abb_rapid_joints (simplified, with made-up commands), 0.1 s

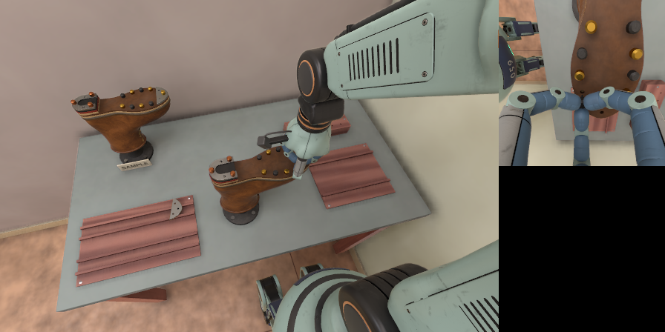R joints -3 -7 134 0 46 32, 286 14 266, -1 1 -100, 87 -50 -1, 6, tips 0 -10 132, 9 6 132, -10 6 132. Torso joints 270. Base. Head -14 60. Camera 38 194 747, 49 -12 -86, -24 -97 0
MoveAbsJ [-2.5,-7.5,133.9,-0.1,45.8,32.5], v10, fine, tool0;
g_MoveTo 6.0;
Set_thumb [0.0,-10.2,132.3];
Set_index [9.2,5.9,132.4];
Set_middle [-10.4,5.6,132.1];
Set_torso [269.8];
Set_base [0.0,0.0,0.0];
Set_head [-14.1,59.8];

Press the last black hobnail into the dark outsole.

MoveAbsJ [-2.7,-7.0,134.1,0.0,45.1,32.6], v30, fine, tool0;
g_MoveTo 10.3;
Set_thumb [0.0,7.8,117.3];
Set_index [-12.8,-10.1,108.4];
Set_middle [13.6,-6.4,107.1];
Set_base [-0.1,0.1,0.0];
